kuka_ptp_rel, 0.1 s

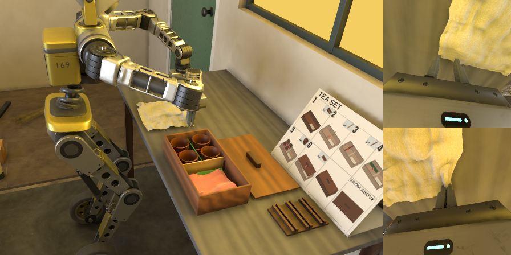R joints 78 38 -97 106 -104 78 -23, 406 -134 13, 1 0 -100, 100 4 1, 2. L joints 86 25 -102 97 84 -77 -15, 428 71 37, 0 0 -100, -100 -4 0, 32. Torso joints 364. Base. Camera -58 -1337 803, 31 79 -53, 94 -32 7

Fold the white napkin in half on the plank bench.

R: GRIP(0.0)
L: PTP_REL {A1 -0.27, A2 -0.32, A3 -0.12, A4 -0.04, A5 -0.28, A6 0.18, A7 0.36}
